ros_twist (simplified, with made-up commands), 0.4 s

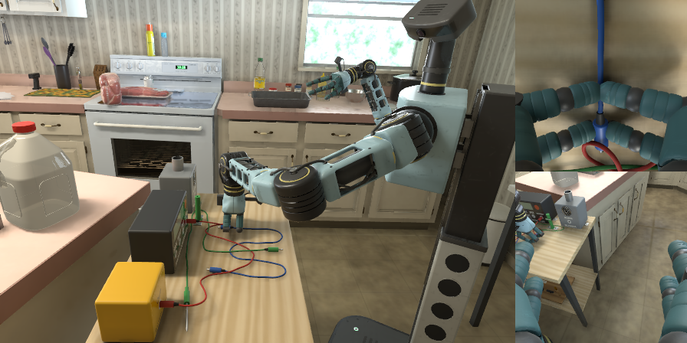R 465 -270 342, 60 72 -36, 76 -65 -4, 112, tips 19 -66 131, 19 66 131, -19 66 131, -19 -66 131. L 482 295 -8, 0 0 -100, -50 87 0, 0, tips 19 5 108, 19 -7 108, -19 -11 107, -19 11 107. Base. Camera -5 1040 567, 45 -81 -39, -87 -50 4

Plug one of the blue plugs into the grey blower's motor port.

right_twist: {linear: {x: -0.001, y: 0.001, z: 0.001}, angular: {x: 0.00, y: 0.00, z: 0.00}}
right_gripper: {position: 0.112}
right_thumb: {thumb_x: 0.000, thumb_y: 0.000, thumb_z: 0.000}
right_index: {index_x: 0.000, index_y: 0.000, index_z: 0.000}
right_middle: {middle_x: 0.000, middle_y: 0.000, middle_z: 0.000}
right_ring: {ring_x: 0.000, ring_y: 0.000, ring_z: 0.000}
left_twist: {linear: {x: -0.063, y: -0.036, z: 0.008}, angular: {x: 0.00, y: 0.00, z: 0.00}}
left_gripper: {position: 0.000}
left_thumb: {thumb_x: 0.000, thumb_y: 0.000, thumb_z: 0.000}
left_index: {index_x: 0.000, index_y: 0.000, index_z: 0.000}
left_middle: {middle_x: 0.000, middle_y: 0.000, middle_z: 0.000}
left_ring: {ring_x: 0.000, ring_y: 0.000, ring_z: 0.000}
cmd_vel: {linear: {x: 0.000, y: 0.000}, angular: {z: 0.000}}
